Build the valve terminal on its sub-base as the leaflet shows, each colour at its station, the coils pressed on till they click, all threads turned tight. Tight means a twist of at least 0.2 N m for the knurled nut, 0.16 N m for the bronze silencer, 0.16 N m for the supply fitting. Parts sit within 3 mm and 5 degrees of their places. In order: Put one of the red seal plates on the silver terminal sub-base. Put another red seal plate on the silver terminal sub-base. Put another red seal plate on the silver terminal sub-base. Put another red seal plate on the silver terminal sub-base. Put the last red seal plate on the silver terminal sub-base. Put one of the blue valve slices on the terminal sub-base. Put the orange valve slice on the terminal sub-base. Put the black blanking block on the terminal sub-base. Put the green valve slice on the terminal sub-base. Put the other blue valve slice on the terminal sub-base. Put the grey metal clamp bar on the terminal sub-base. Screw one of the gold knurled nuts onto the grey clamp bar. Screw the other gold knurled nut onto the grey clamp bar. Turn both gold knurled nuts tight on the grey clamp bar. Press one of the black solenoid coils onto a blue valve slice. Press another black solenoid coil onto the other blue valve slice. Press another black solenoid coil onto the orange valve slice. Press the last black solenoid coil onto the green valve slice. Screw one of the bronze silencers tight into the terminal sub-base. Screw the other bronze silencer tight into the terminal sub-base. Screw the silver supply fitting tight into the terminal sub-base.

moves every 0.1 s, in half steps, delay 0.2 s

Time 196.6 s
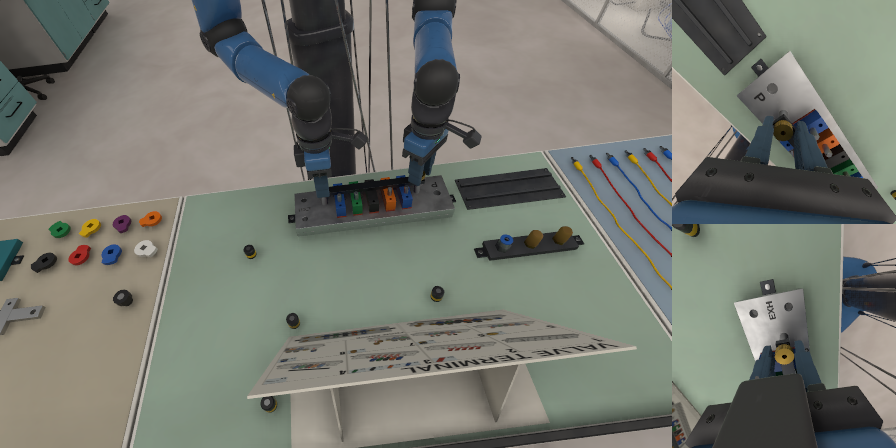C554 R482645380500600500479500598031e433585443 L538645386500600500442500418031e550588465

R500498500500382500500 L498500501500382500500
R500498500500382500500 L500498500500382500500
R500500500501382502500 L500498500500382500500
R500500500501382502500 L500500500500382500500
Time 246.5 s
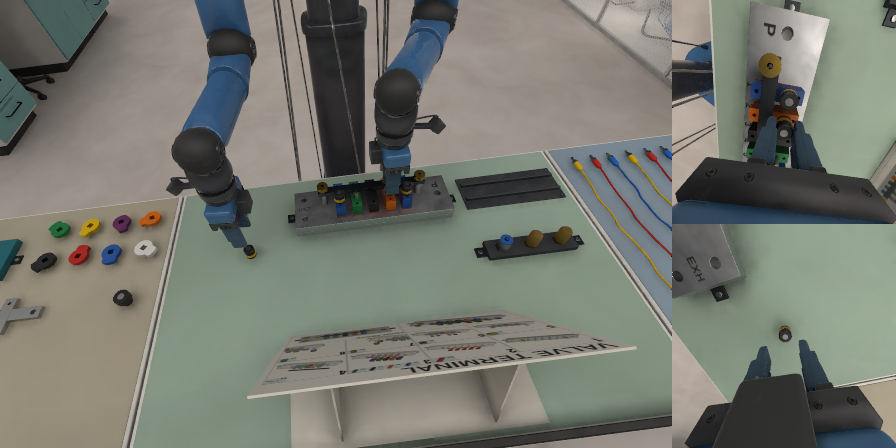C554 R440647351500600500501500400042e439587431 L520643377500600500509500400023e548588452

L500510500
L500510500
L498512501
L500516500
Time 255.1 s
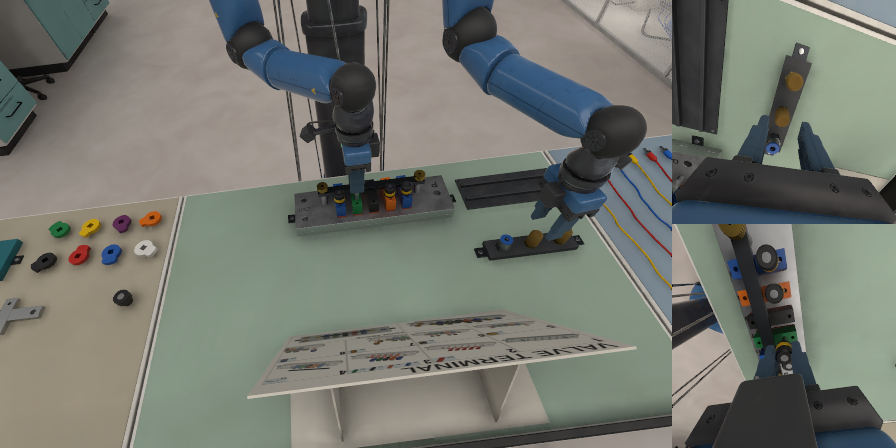C554 R501639376500600500511500401023e448587434 L595647348500600500520500402042e559584420

R500510500
R500510500
R500510500
R498510501
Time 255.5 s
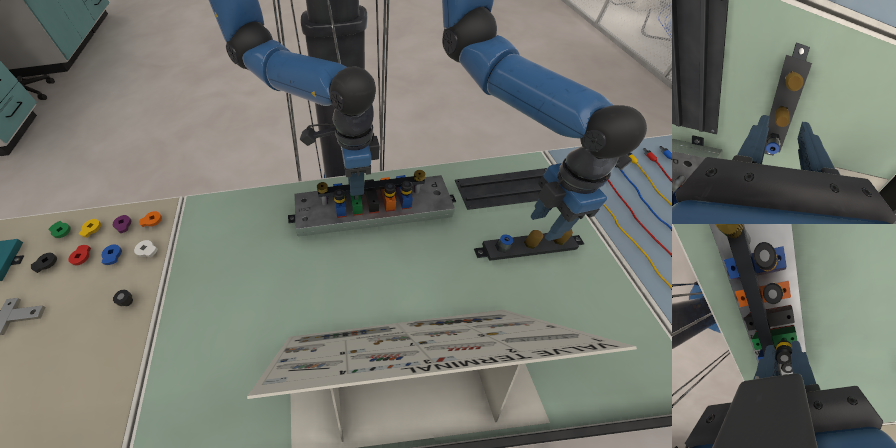C554 R501640375500600500511500401023e448587434 L595647348500600500520500402042e559584420

R498510501
R500510500
R500512500
R500510500
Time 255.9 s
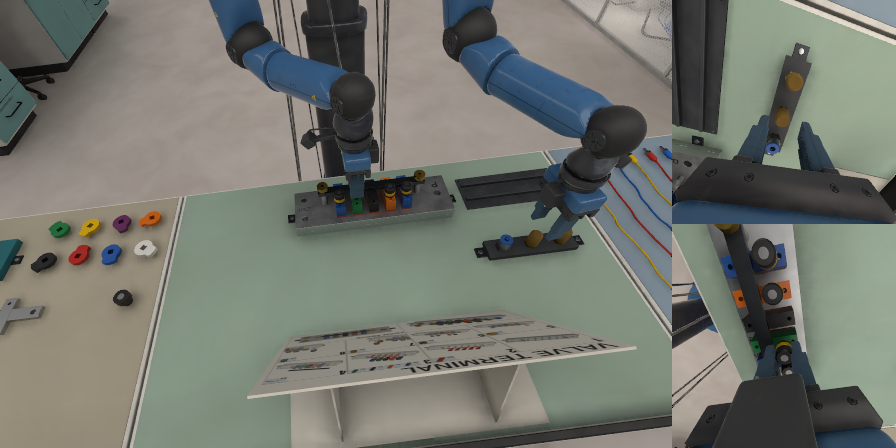C554 R501643375500600500511500401023e448587434 L595647348500600500520500402042e559584420

R500510500
R501510502
R501510502
R500514500
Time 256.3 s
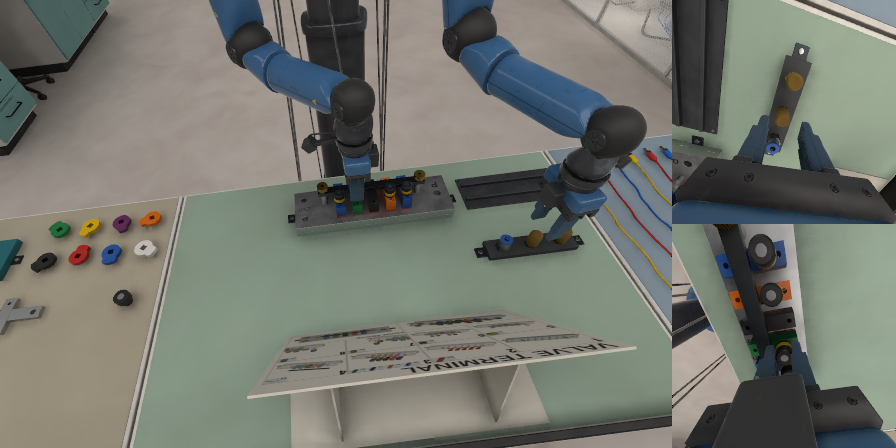C554 R501645375500600500511500401023e448587434 L595647348500600500520500402042e559584420

R498516501
R498516501
hold
hold
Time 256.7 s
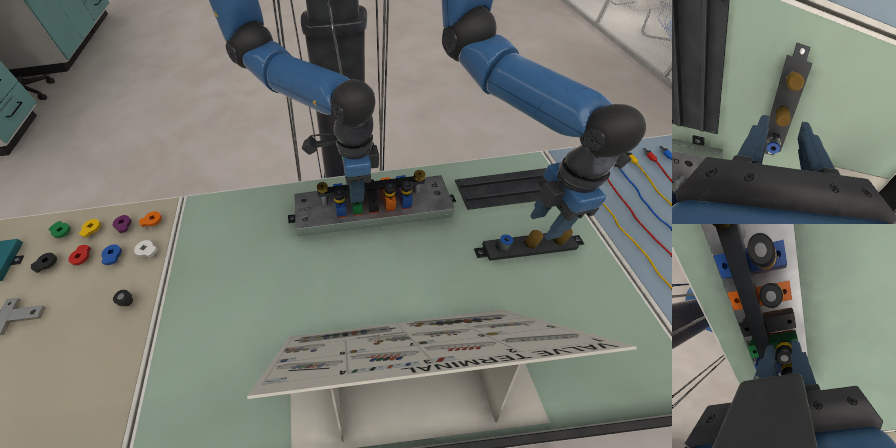C554 R501646375500600500511500401023e448587434 L595647349500600500520500402042e559584420

R498506501
R498496501
R500494500
hold
hold
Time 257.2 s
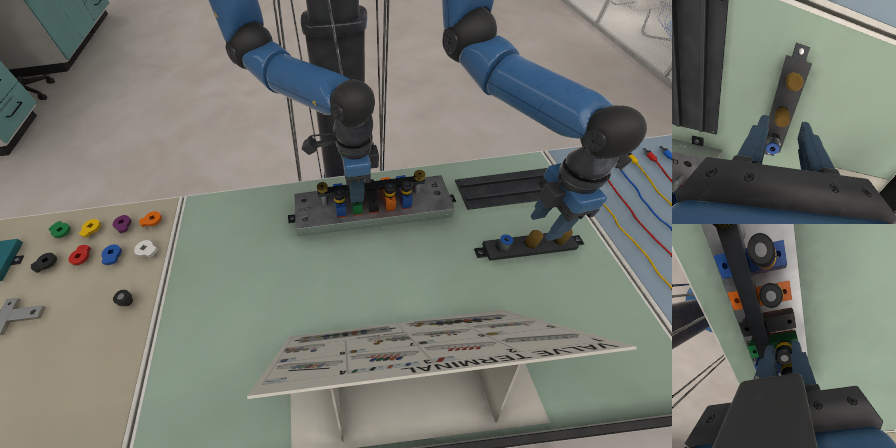C554 R501646375500600500511500401023e447588435 L595647348500600500520500402042e559584420

R500496500
R500500500500500500510
R500500500500500500508
hold
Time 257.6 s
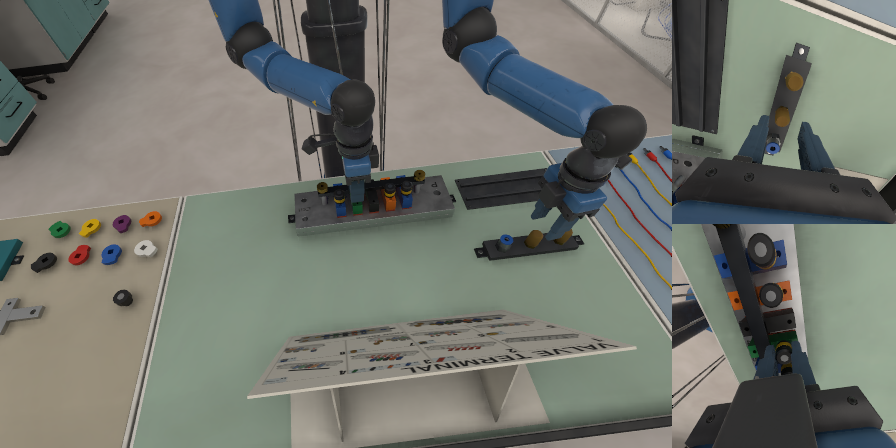C554 R501646375500600500511500401023e448587434 L595647348500600500520500402042e559584420

hold
hold
hold
R500496503 L500500500500498500500
R500478503 L500500500500488500500
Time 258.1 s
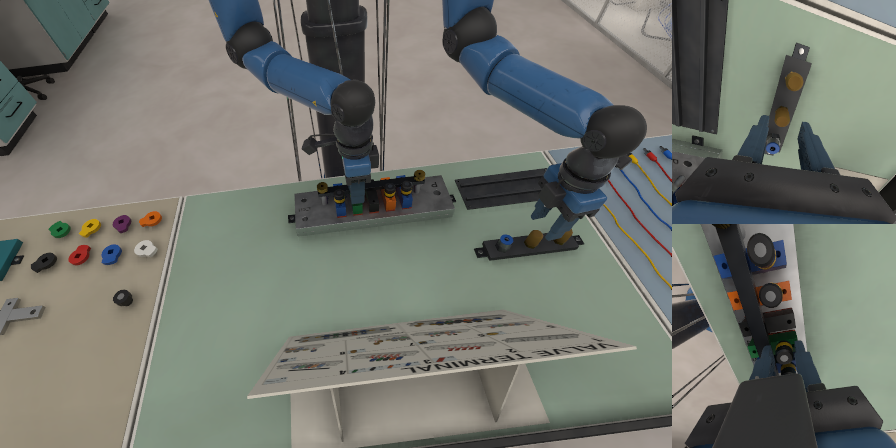C554 R501646375500600500511500401031e448587434 L595647348500600500520500402042e559584420

R496462501500500500529 L500500500500476500500
R473466500500502500500 L500504500500470500500
R443480503500506500500 L500508500500470500500
R411496506500512500500 L498508501500480500500
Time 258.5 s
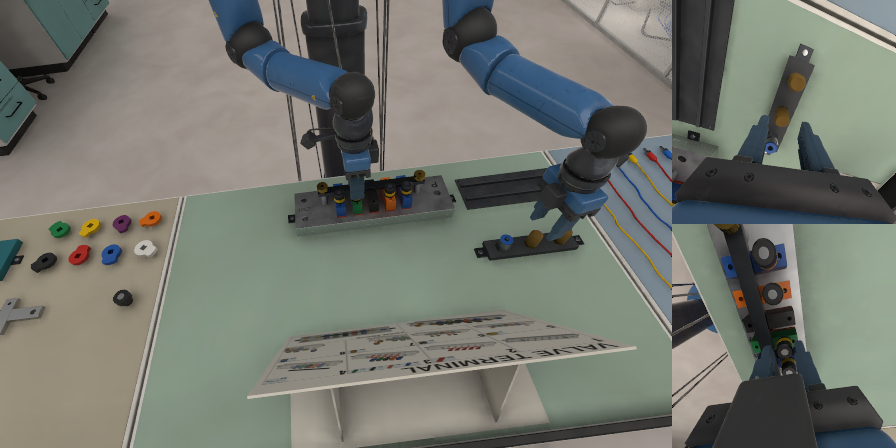C554 R501641375500600500511500401031e447587435 L595647348500600500530500404042e559584420

R389508505501516502500 L498508501500490500500
R377512506501520502500
R375512507500522500500
R377512506498522501500
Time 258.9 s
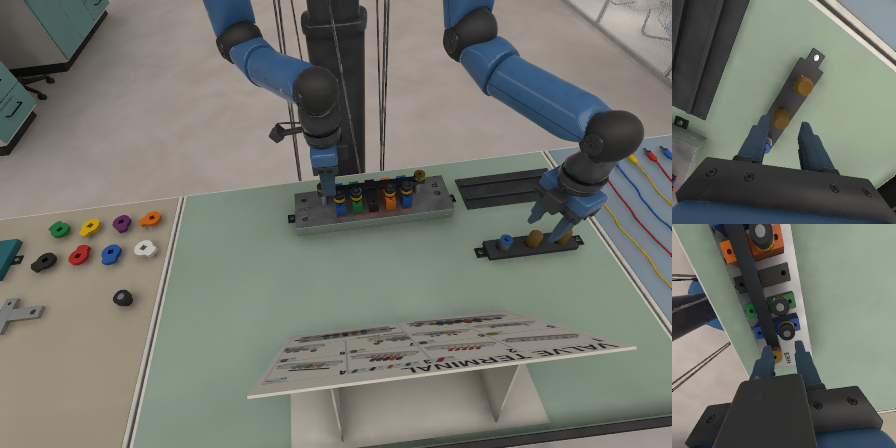C554 R483640376500600500503500400031e440588443 L595649348500600500544500410042e559584420

R379514505500524503500
R377514506500524503500
R376512504500524503500
R376512504500522503500 L500500500
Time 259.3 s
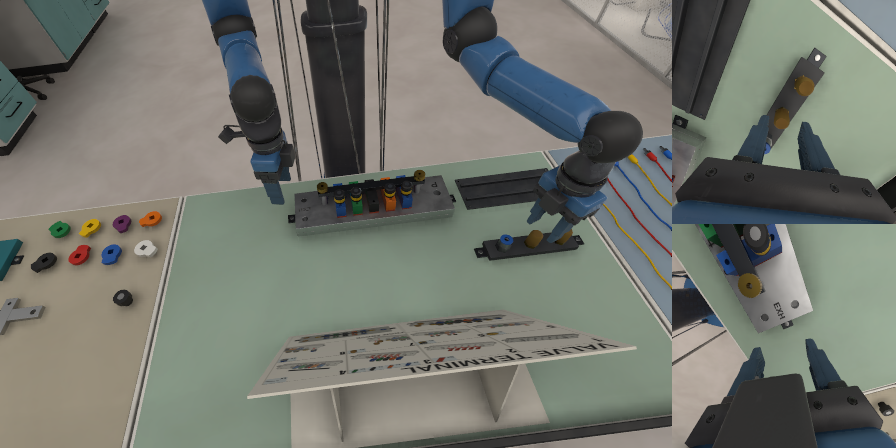C554 R456642378501600500485500401060e436588455 L595649348500600500545500410042e559584420

R377512506500520503500
R384512505500518503500
R397510504500516503500
R422508504501512502500
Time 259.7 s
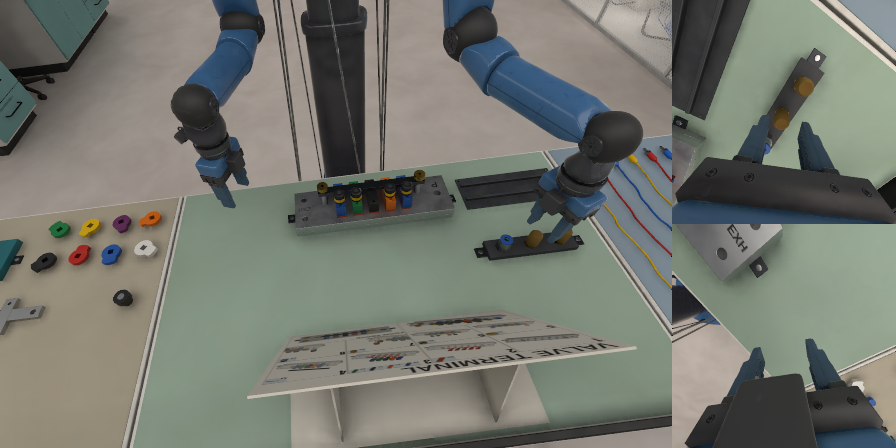C554 R429645379501600500469500405060e440587458 L595649348500600500545500410042e559584420

R450506501501506502500
R476502500
hold
hold
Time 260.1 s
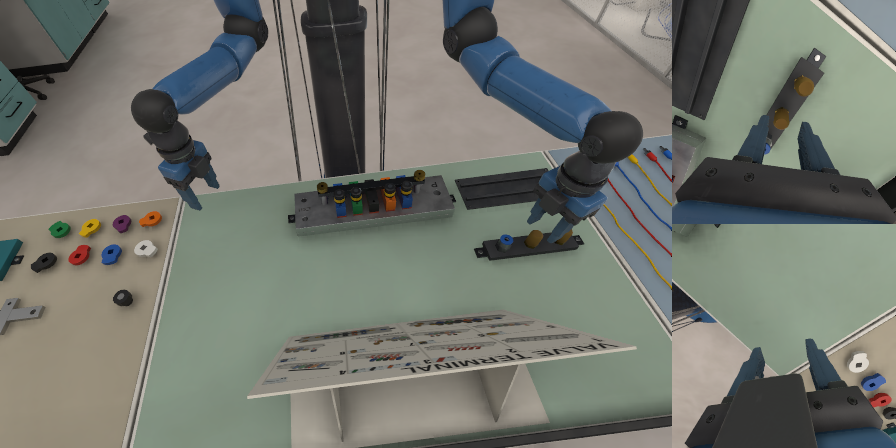C554 R412647380501600500461501408060e442588454 L595649348500600500545500410042e559584419

R500500500
hold
L497502502
L494506502
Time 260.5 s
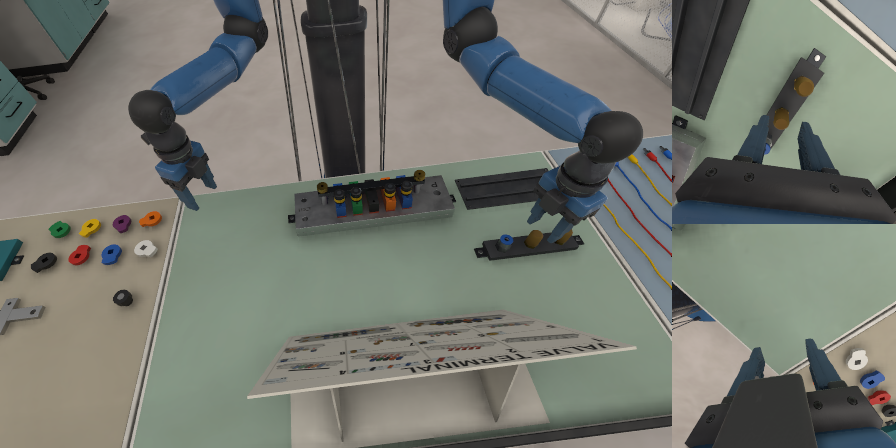C554 R411647380500600500461500408060e442588453 L595649348500600500545500410042e559584419

L494510502
L497514502
L497520502
L498524501
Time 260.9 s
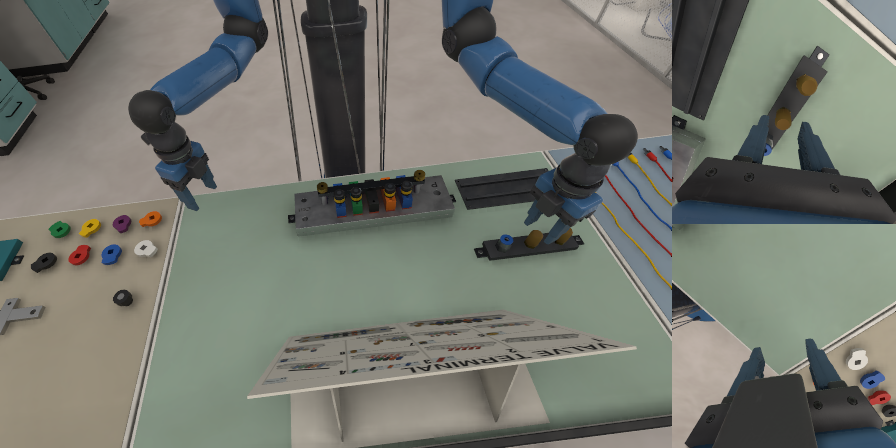C554 R411647380500600500461500408060e442588454 L594651349500600500545500410042e559584420

L500524500
L502520499
L500516500
L500510500
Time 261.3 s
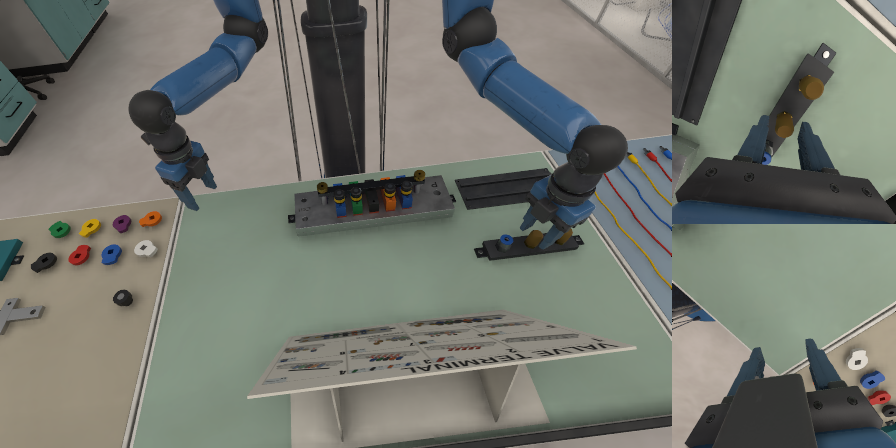C554 R411647380500600500461500408060e442588454 L594656349500600500545500410042e559584420

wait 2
L500498500500500500471
hold
L500500500
hold
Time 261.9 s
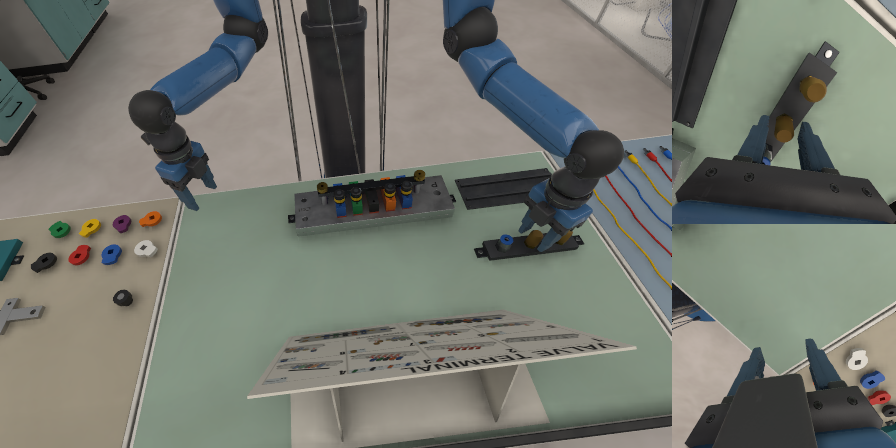C554 R411647380500600500461500408060e442588454 L594658349500600500545500410042e559583419

hold
hold
hold
hold
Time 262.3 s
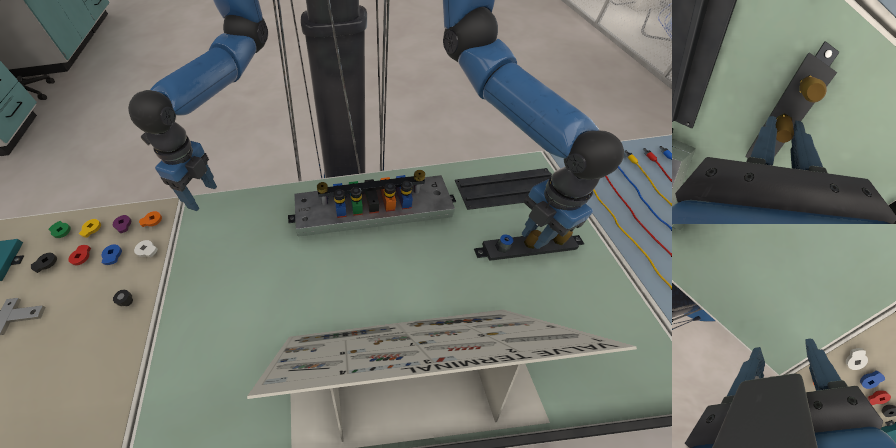C554 R411647380500600500461500408060e442588454 L594658349500600500545500410023e559583419

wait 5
L501478502
L497458502500498500500
L476450504500488500500
L451452507500476500500
L420462512500456500500
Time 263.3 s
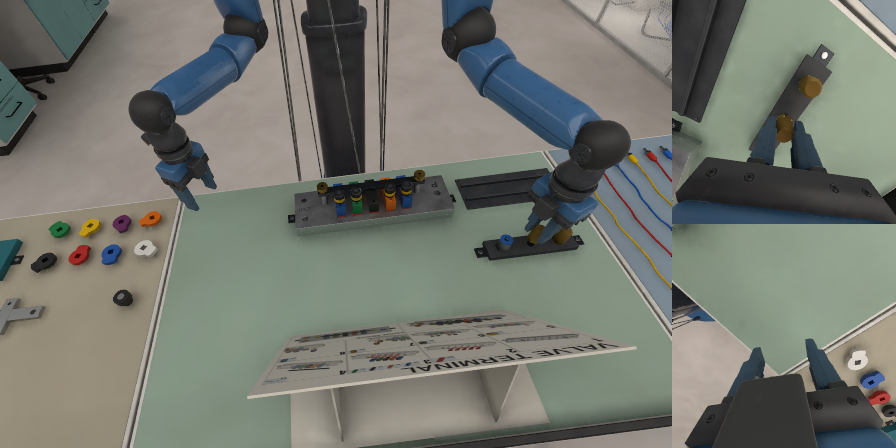C554 R411647380500600500461500408060e442588454 L593652349500600500546500411023e559584420

L395476517501436502500
L385488520501424502500
L383492518501418502500
L389494516498414501500
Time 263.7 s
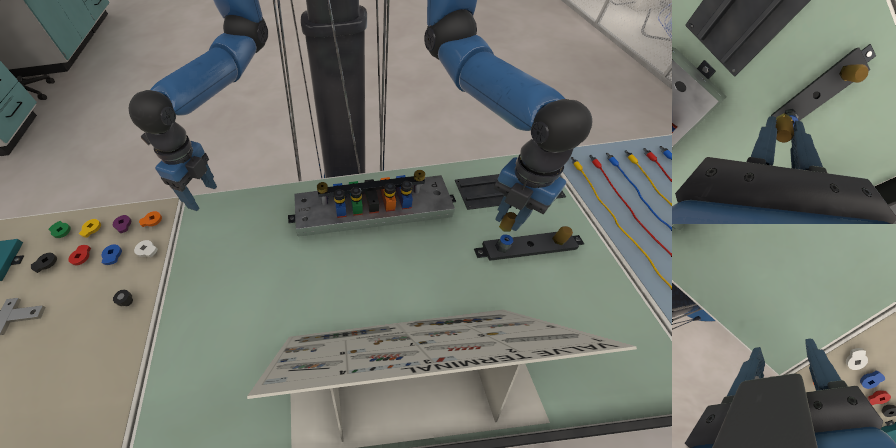C554 R411647380500600500461500408060e442588454 L574645352501600500576500435023e552586427

L394494516498412501500
L397496516501414502500
L398494515501414502500
L399494517500414503500
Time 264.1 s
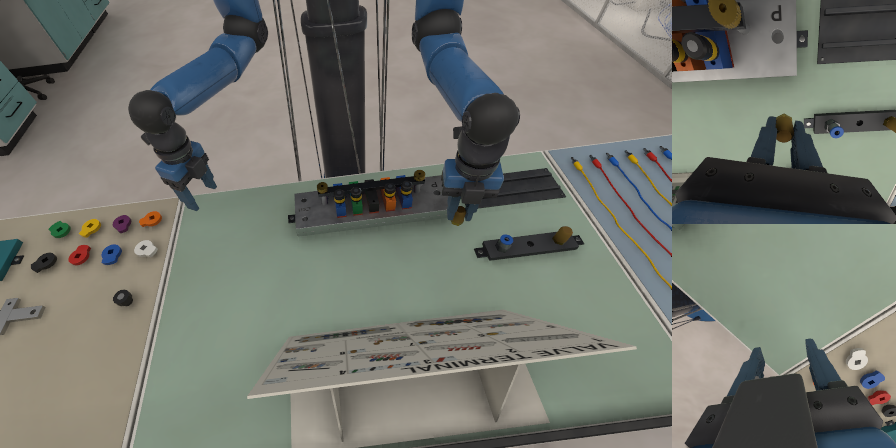C554 R411647380500600500461500408060e442588454 L550643356501600500600499494023e547588435

L401494516500412503500
L401496516500412503500
L400494514500414500500
L400494514500414500500
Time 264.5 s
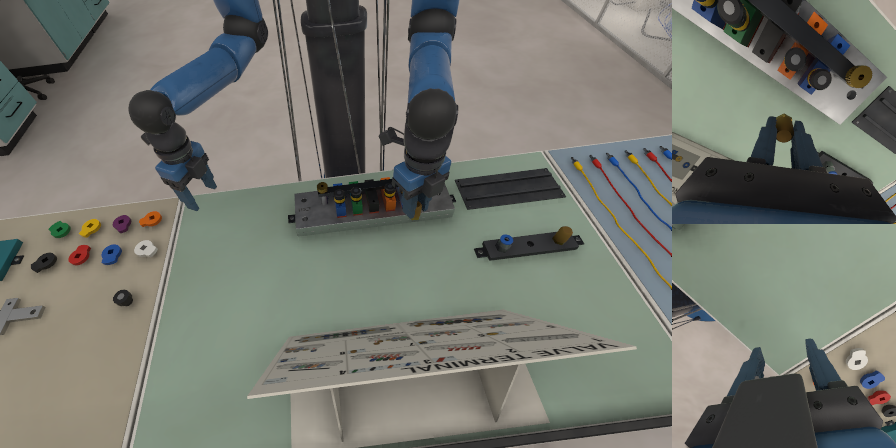C554 R411647380500600500461500408060e442588453 L528642360500600500582500557023e545588438

L397494514500414503500
L394494516500412503500
L388494515498412501500
L382496517500414500500
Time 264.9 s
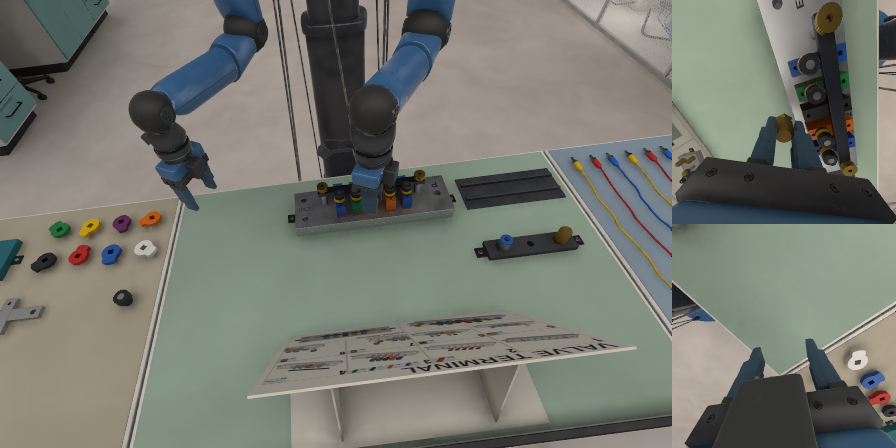C554 R411647380500600500461500408060e442588454 L506641363501600500531500595023e542588436

L382500517500418503500
L391512515500426503500
L410526514501440502500
L442534509501460502500
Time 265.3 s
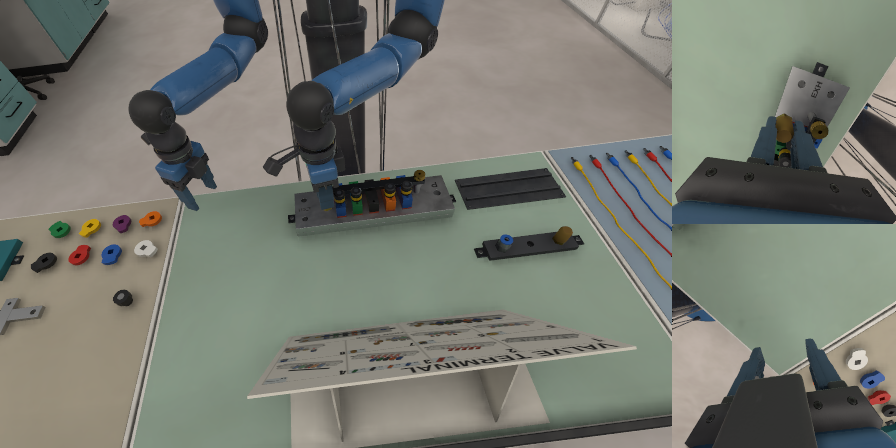C554 R411647380500600500461500408060e442588454 L482641367501600500469500595023e533586430

L472536502498478501500
L491528501
L498516501
hold
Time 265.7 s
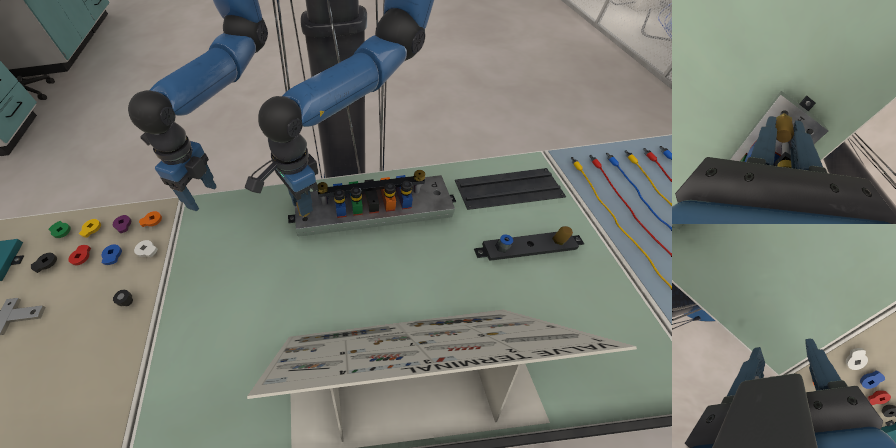C554 R411647380500600500461500408060e442588454 L471648369501600500445500584023e527584426

L500502500
hold
L499500498500498500500
hold
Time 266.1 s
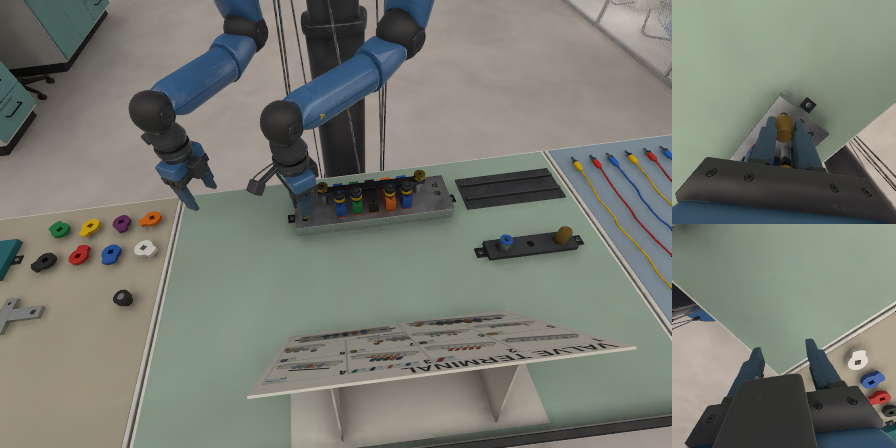C554 R411647380500600500461500408060e442588454 L471650369500600500445500584023e527584426

hold
hold
hold
L501498502
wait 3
L500502500
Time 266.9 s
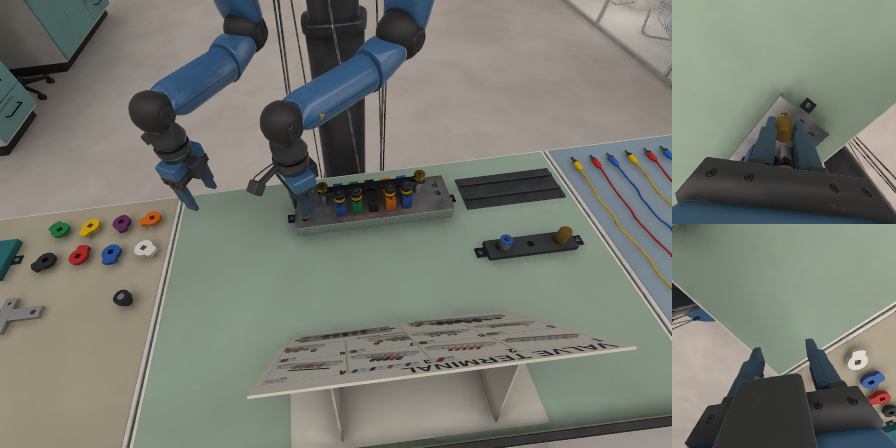C554 R411647380500600500461500408060e442588454 L471649369500600500445500583023e527584426

L500506500
L501508502
L501510502
L500510500
L500508500
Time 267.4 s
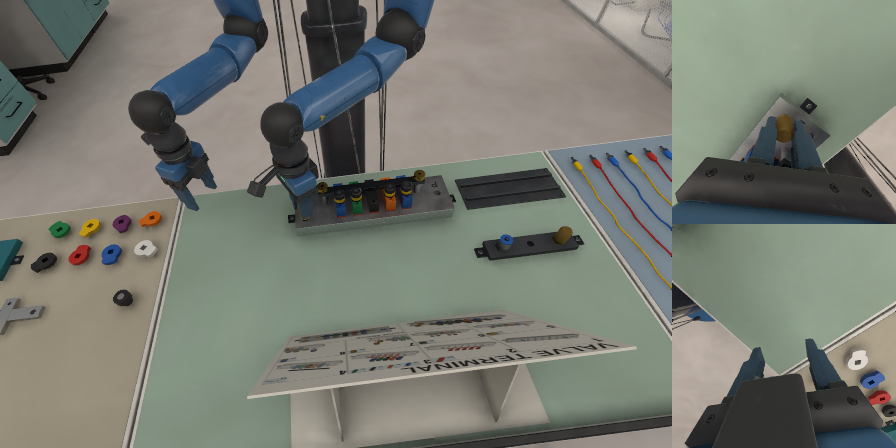C554 R411647380500600500461500408060e442588454 L471651369500600500445500583023e527584426

hold
hold
L501502502500546500500
L501500502500594500500
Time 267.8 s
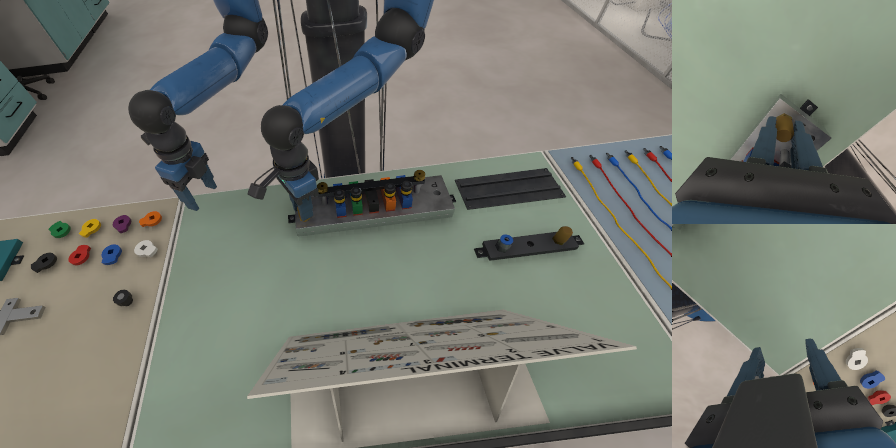C554 R411647380500600500461500408060e442588454 L471652369500600500445500583023e526584426

L501500502501610502500
L501500502500610500500
L501500502500610500500
L501500502502610499500
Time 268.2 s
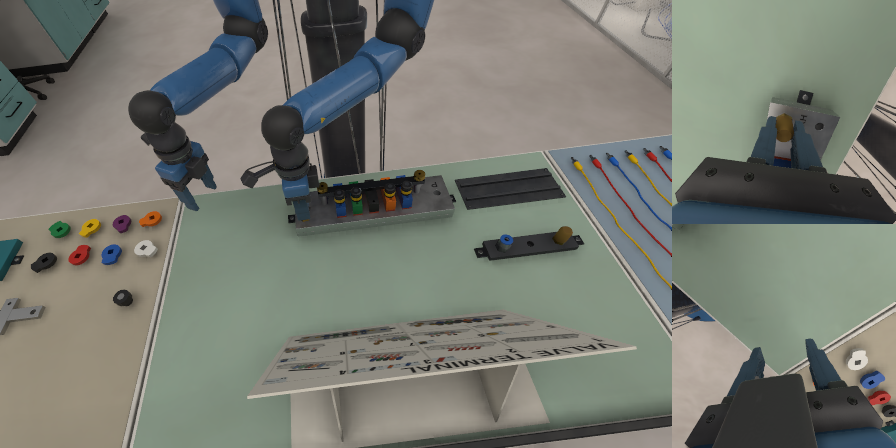C554 R411647380500600500461500408060e442588454 L471652369500600500497500600023e527584426

L501500502502610499500
L501502502500610500500
L501502502500610500500
L501502502502612499500
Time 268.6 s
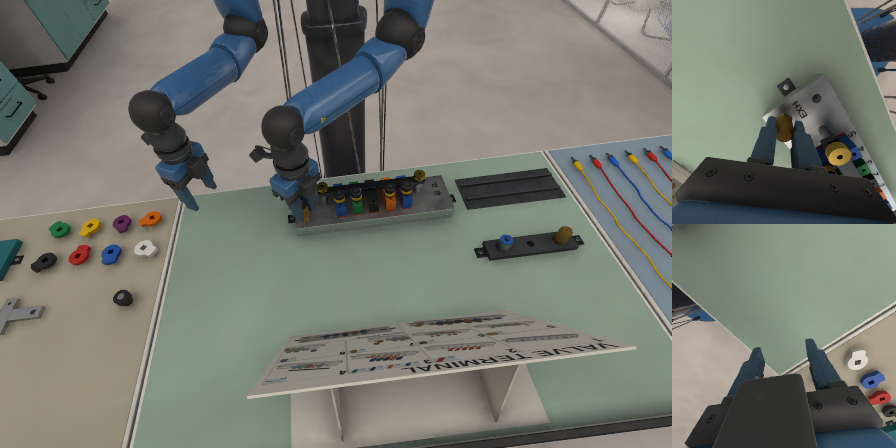C554 R411647380500600500461500408060e442588454 L471652369500600500572500569023e527584426

L501502502502610499500
L501502502500610500500
L501502502500610500500
L501502502500610500500
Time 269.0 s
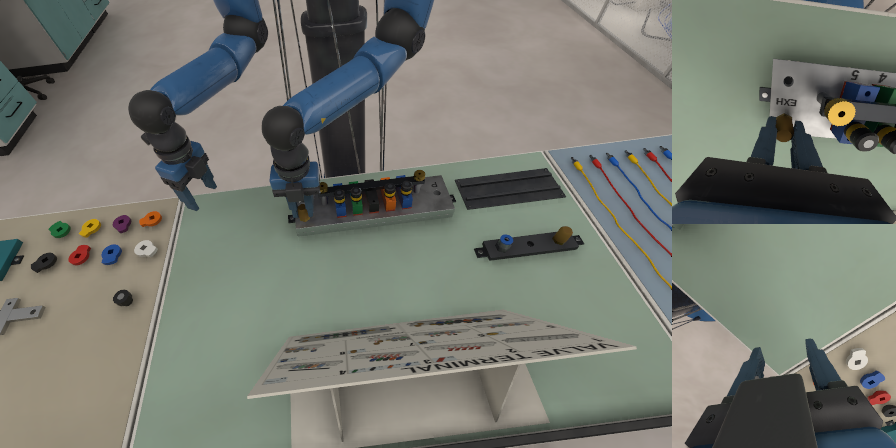C554 R411647380500600500461500408060e442588454 L471652369500600500600500492023e527584426

L501502502500610500500
L501502502500610500500
L501502502500610500500
L501502502500612500500
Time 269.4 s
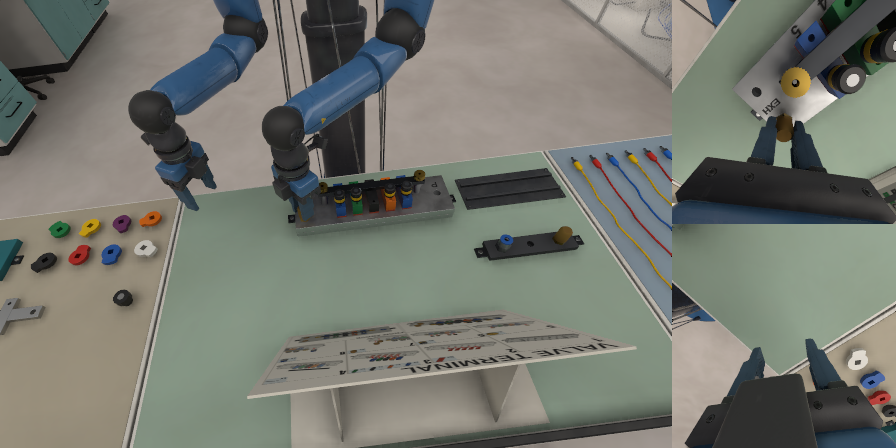C554 R411647380500600500461500408060e442588454 L471652369500600500561500421023e527584426

L501502502500612500500
L501502502500610500500
L501502502500610500500
L501500502500610500500
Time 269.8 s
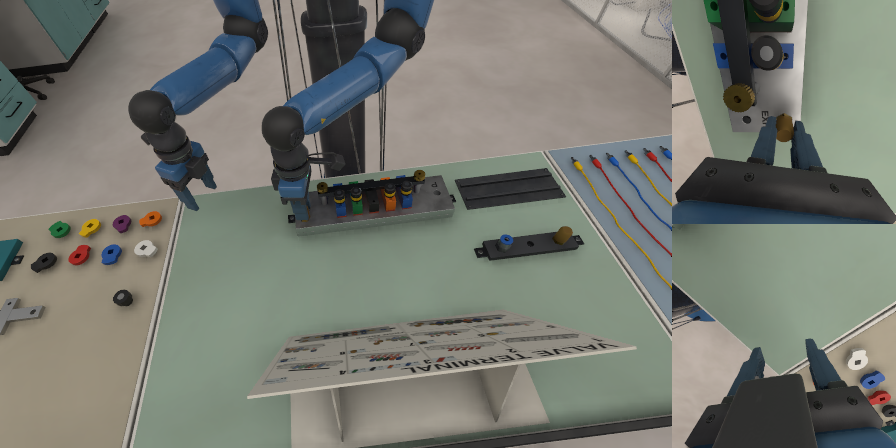C554 R411647380500600500461500408060e442588454 L471652369500600500481500402023e526584426

L501500502500610500500
L501498502500610500500
L501496502500610500500
L501494502500612500500
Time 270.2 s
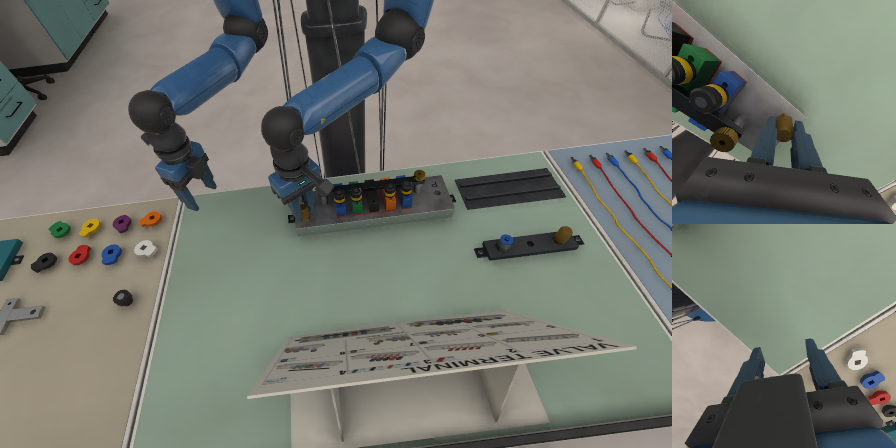C554 R411647380500600500461500408060e442588454 L471652369500600500414500448023e526584426

L501492502500612500500
L501492502500602500500
L501492502500564500500
hold
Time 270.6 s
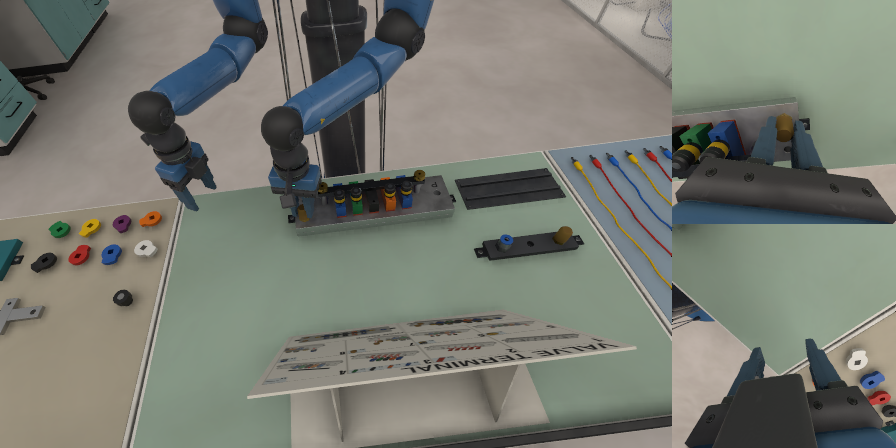C554 R411647380500600500461500408060e442588454 L471652369500600500405500530023e527584426

hold
hold
L501496502
L501500502500500500510
L501500502500500500507
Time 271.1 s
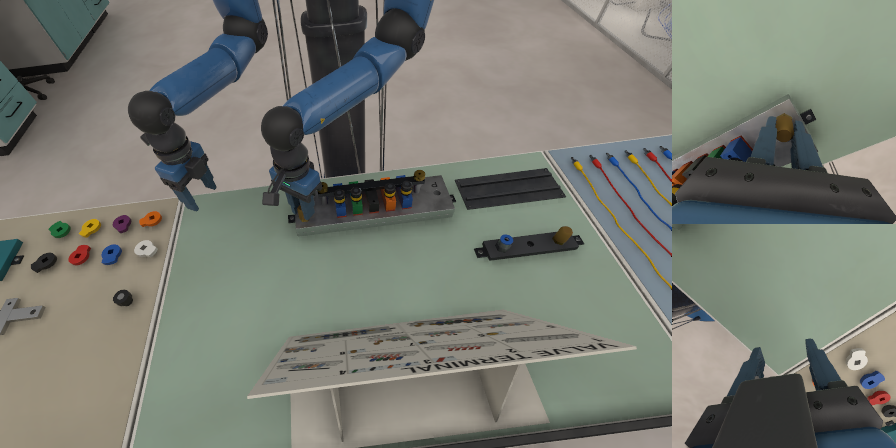C554 R411647380500600500461500408060e442588454 L471652369500600500417500556023e527584426

hold
hold
hold
hold
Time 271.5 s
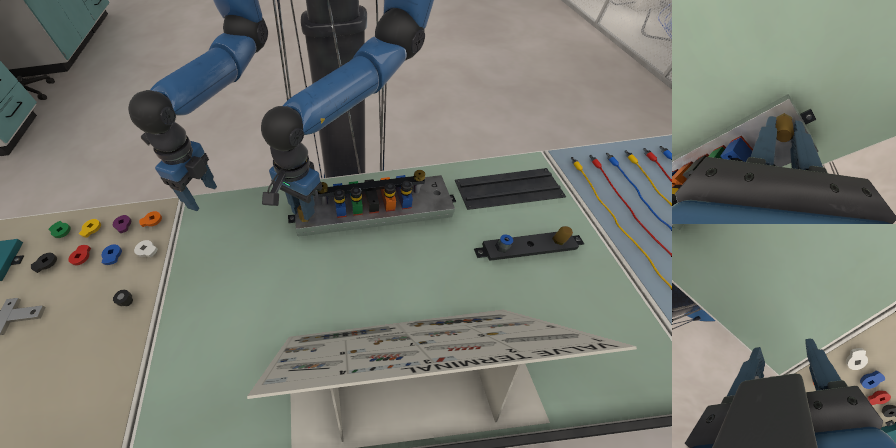C554 R411647380500600500461500408060e442588454 L471652369500600500417500556029e526584426

L500498500500490500500
L500498500500450500500
L499500498500406500500
L499500498500386500500
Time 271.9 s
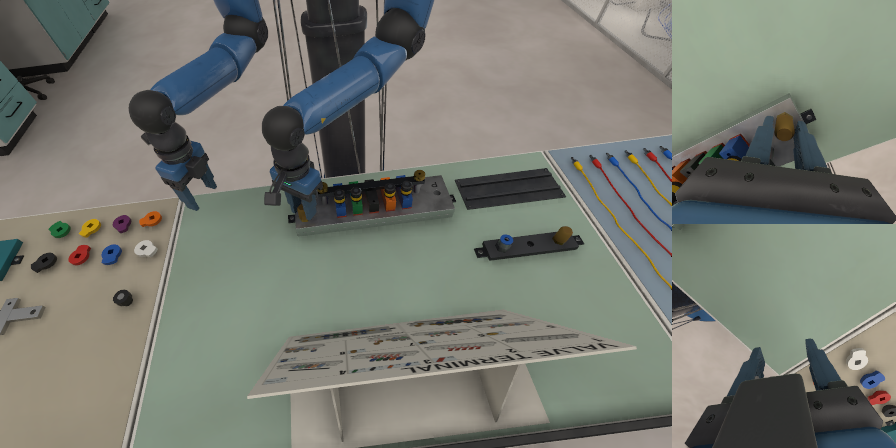C554 R411647380500600500461500408060e442588454 L471652369500600500413500549030e527584426

L500498500500382500500
L501498502500382500500
L501500502500382500500
L500500500500382500500
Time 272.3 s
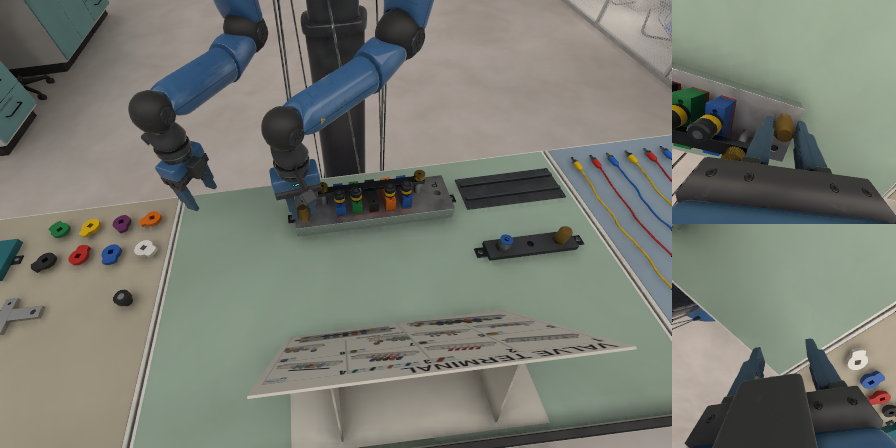C554 R411647380500600500461500408060e442588454 L471652369500600500406500466030e526584426

L500500500500382500500
L500500500500382500500
L500500500500384500500
L500500500500384500500
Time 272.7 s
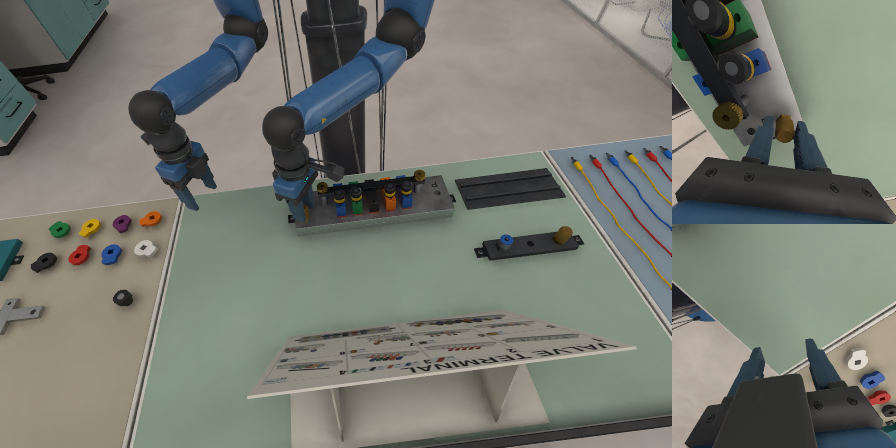C554 R411647380500600500461500408060e442588454 L471652369500600500468500405030e527584426

L498498501500382500500
L498498501500382500500
L500500500500382500500
L500500500500382500500
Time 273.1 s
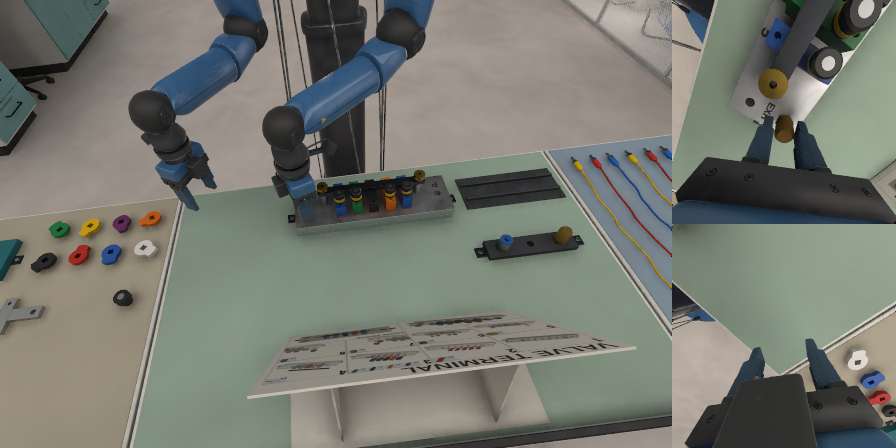C554 R411647380500600500461500408060e442588454 L471652369500600500553500415030e527584426

L500500500500382500500
L500498500500382500500
L500498500500382500500
L500500500500382500500
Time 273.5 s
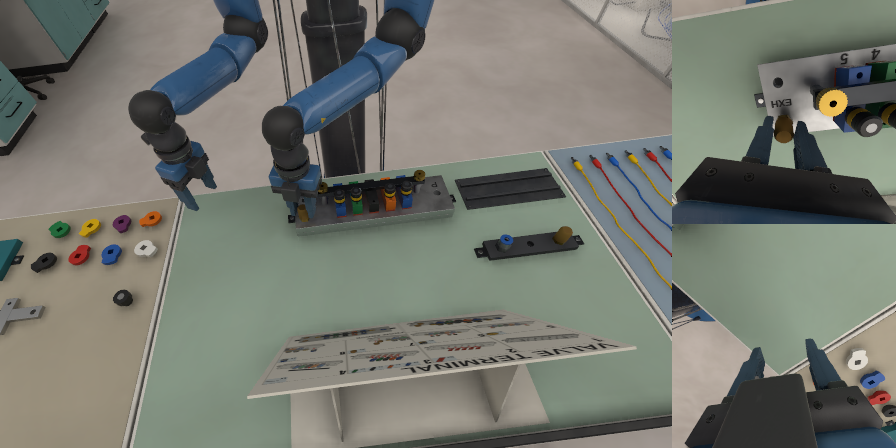C554 R411647380500600500461500408060e442588454 L471652369500600500599500489030e527584426

L500500500500382500500
L500500500500382500500
L500500500500384500500
L500500500500384500500
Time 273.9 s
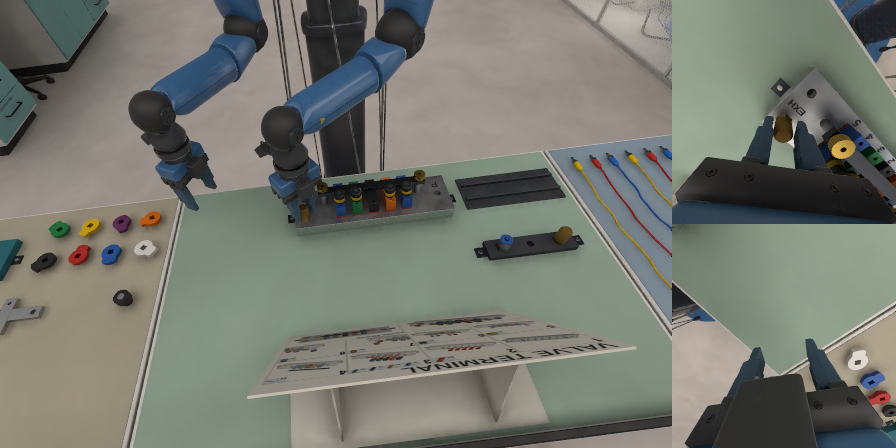C554 R411647380500600500461500408060e442588454 L471652369500600500570500571030e526584426

L500498500500382500500
L501500502500382500500
L501500502498388501482
L500500500498424501500
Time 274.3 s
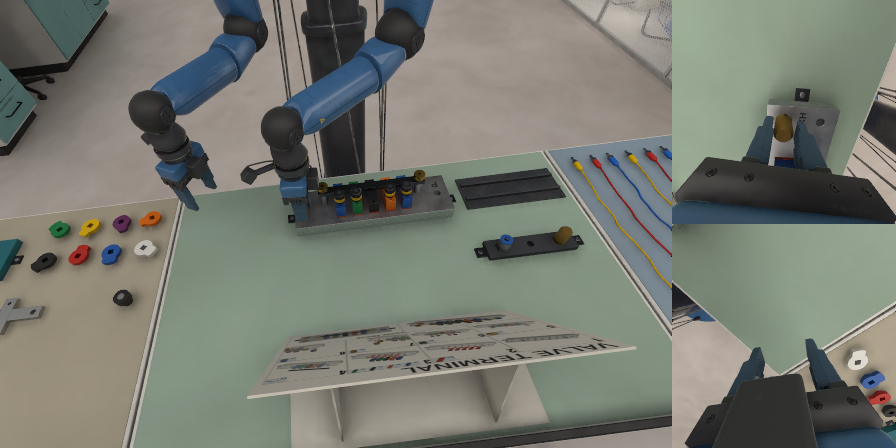C554 R411647380500600500461500408060e442588454 L471652369500600500489500599030e526584426

L500498500500464500500
L500498500502486499500
hold
L500498500500500500500
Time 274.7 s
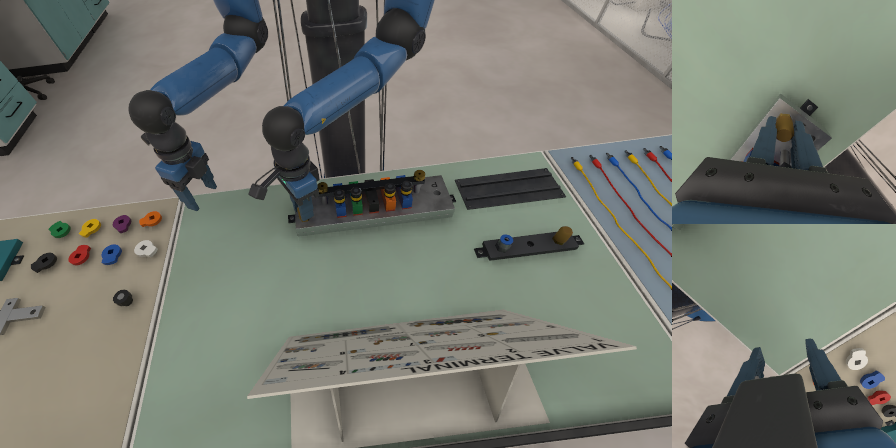C554 R411647380500600500461500408060e442588453 L471652369500600500444500583024e527584426

hold
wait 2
L498498501500550500500
L498500501500600500500
L498500501500616500500
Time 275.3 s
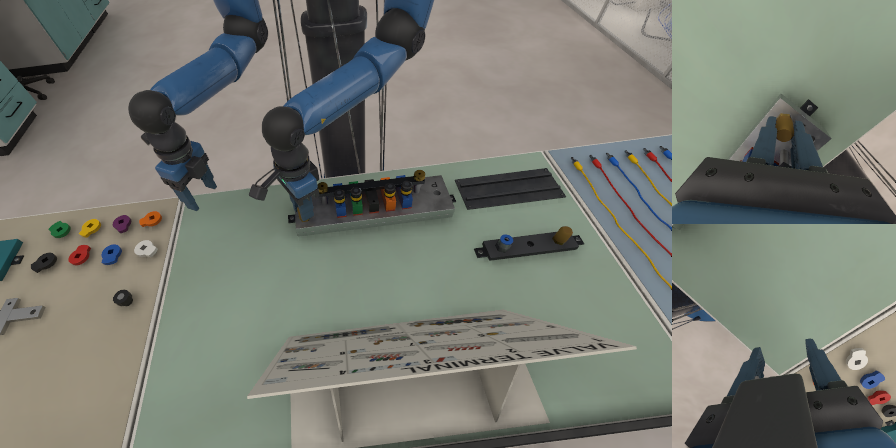C554 R411647380500600500461500408060e442588454 L471652369500600500448500585023e526584426

L500500503500618500500
L500500503500618500500
L500500503500618500500
L500500503500618500500
